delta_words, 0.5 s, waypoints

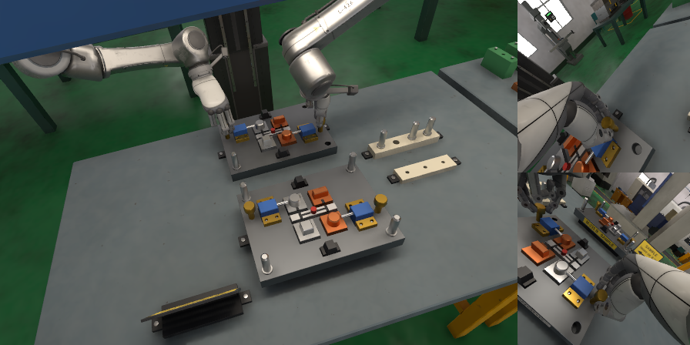R -164 568 701, 0 100 0, 40 0 -92, 20, tips 15 31 134, 27 69 136, 6 67 134, -11 47 60. L 108 565 696, 1 100 0, -15 0 -99, 20, tips 16 -32 134, 26 -69 136, 7 -68 136, -11 -47 60. Base. Camera 643, -8 74 67, 99 11 0

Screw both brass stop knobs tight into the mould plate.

R right 1 up 1 away 1 tipaway 1 ccw 58 open 14t499493500i499507500m500509501r500497510 L right 1 tipnear 1 ccw 59 open 14t499507500i500494500m500493500r500503510 B500500500
